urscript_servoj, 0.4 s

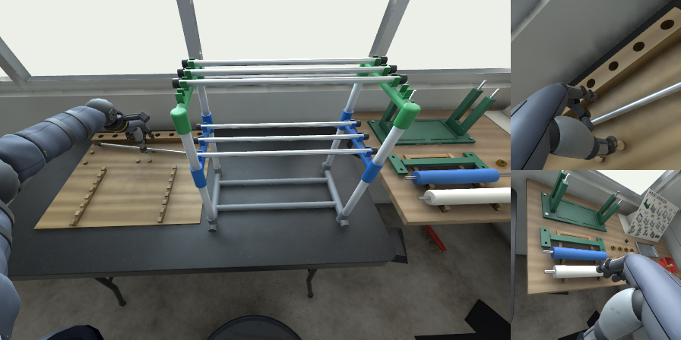R joints 98 97 -67 130 -103 95 -123, 381 -440 343, 0 0 -100, 88 -48 0, 96, tips 15 -12 123, 21 106 124, 4 106 125, -13 107 122, -28 104 102. L joints 75 50 -87 52 81 -46 12, 676 476 69, -10 -1 -99, -99 -13 10, 41, tips 25 -28 126, 25 -107 123, 5 -60 115, -10 -38 61, -21 -38 56. Torso joints 642. Base. Head 6 49. Camera 128 8 611, 66 6 -75, 10 -100 0
servoj([1.7093, 1.6985, -1.1706, 2.2639, -1.7992, 1.6656, -2.1550]) # right
rq_move(0) # right
set_thumb([0.015, -0.012, 0.123]) # right
set_index([0.021, 0.106, 0.124]) # right
set_middle([0.004, 0.106, 0.125]) # right
set_ring([-0.013, 0.107, 0.122]) # right
set_little([-0.028, 0.104, 0.102]) # right
servoj([1.3027, 0.8797, -1.5153, 0.9050, 1.4127, -0.8101, 0.2148]) # left
rq_move(146) # left
set_thumb([0.025, -0.028, 0.126]) # left
set_index([0.025, -0.107, 0.123]) # left
set_middle([0.005, -0.060, 0.115]) # left
set_ring([-0.010, -0.038, 0.061]) # left
set_little([-0.021, -0.038, 0.056]) # left
set_torso([0.642])
set_base([0.000, 0.000, 0.0000])
set_head([0.0979, 0.8509])

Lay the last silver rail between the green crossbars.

rq_move(0) # left
set_thumb([0.015, 0.012, 0.123]) # left
set_index([0.024, -0.105, 0.124]) # left
set_middle([0.006, -0.106, 0.125]) # left
set_ring([-0.010, -0.040, 0.065]) # left
set_little([-0.021, -0.038, 0.059]) # left
set_head([0.1000, 0.8504])
